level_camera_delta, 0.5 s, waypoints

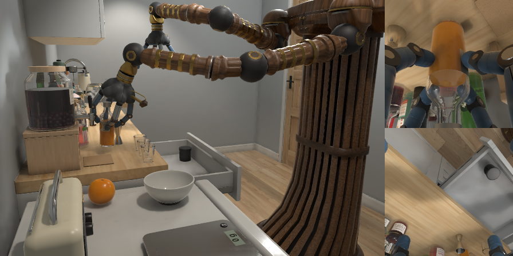R -184 31 1692, 0 100 0, 34 0 -94, 195, tips 0 -110 179, 109 0 179, 0 109 179, -109 0 179. L -329 232 1167, -44 88 16, 35 33 -88, 51, tips 0 36 178, 38 -1 178, 1 -34 177, -33 0 177. Camera 1261, 0 22 98, 100 0 0

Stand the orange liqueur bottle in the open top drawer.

R501499501500500500500 L549437513500515500485t500471484i460501477m499538478r538500477
